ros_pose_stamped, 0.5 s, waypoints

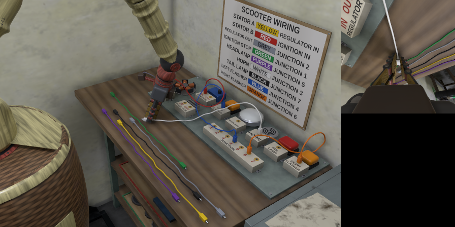R 137 -607 31, 32 9 -94, -55 83 -11, 11. Base. Camera -707 132 806, 58 -59 -56, -71 -71 0
pose: {position: {x: 0.1372, y: -0.6065, z: 0.0314}, orientation: {x: -0.292, y: 0.941, z: -0.005, w: 0.170}}
gripper: {position: 0.0109}
base: {forward: 0.0000, left: 0.0000, turn_left: 0.000}

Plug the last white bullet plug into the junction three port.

pose: {position: {x: 0.0623, y: -0.6108, z: 0.1213}, orientation: {x: -0.421, y: 0.891, z: -0.168, w: -0.024}}
gripper: {position: 0.0000}
